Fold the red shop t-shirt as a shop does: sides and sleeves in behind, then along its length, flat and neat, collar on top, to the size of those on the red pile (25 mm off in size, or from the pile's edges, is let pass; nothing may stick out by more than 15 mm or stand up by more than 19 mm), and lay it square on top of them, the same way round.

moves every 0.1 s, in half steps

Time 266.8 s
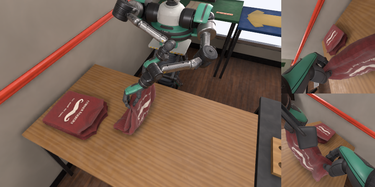C548 R515677442500598478401504516004t520541623i525560626m505559626r487553622l472554609e480603501 L492677394493593463597497474003t517458622i524440625m503440625r487444623l473444609e588645445

L509508496
hold
hold
hold
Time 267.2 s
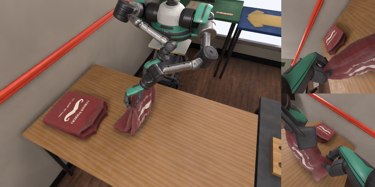C548 R516678442500598478401504516004t520541623i525560626m505559626r487553622l472554609e481604500 L493678393493593463597497475003t517458622i524440625m503440625r487444623l473444609e589645445

hold
hold
hold
hold
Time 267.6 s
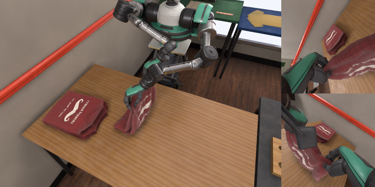C548 R516678442501597478401504516004t520541623i525560626m505559626r487553622l472554609e481604500 L493678393493593463597497475003t517458622i524440625m503440625r487444623l473444609e589645445

hold
hold
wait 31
L498498501
R499500503 L497498502 B500501500
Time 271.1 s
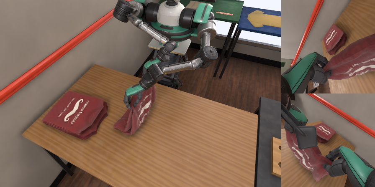C548 R516678442501597478401504516004t520541623i525560626m505559626r487553622l472554609e481604500 L492678393493593463597497474003t517458622i524440625m503440625r487444623l473444609e588645445

R495500503 L495498503 B500503500
R493498504 L495500503 B500504500
R493498504 L493500504 B500505500
R490498507 L490500507 B500506500
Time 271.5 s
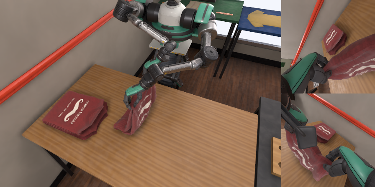C548 R516678442501597478401504516004t520541623i525560626m505559626r487553622l472554609e481604500 L492678393493593463597497474003t517458622i524440625m503440625r487444623l473444609e589645445

R487500509 L487498509 B501508500
R484500508 L485498510 B501509500
R484500508 L484500508 B501510500
R482498509 L482500509 B500511500
